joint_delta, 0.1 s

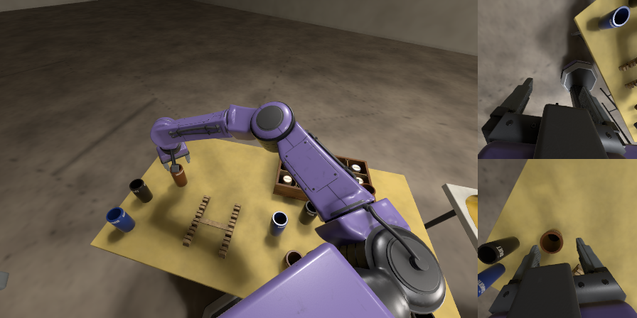R joints 101 8 58 62 -58 -71 71, 652 -50 139, 26 0 -97, 1 -100 1, 72. L joints 170 89 29 123 -29 -133 84, 379 377 302, 0 0 -100, 0 -100 0, 94. Torso joints 768. Base. Head -29 49. Camera 119 -37 702, 58 -32 -75, -48 -87 0

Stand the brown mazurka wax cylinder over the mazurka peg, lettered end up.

R478470506455494506492500 L500501500501499501500500 T501 B500500500 E500500
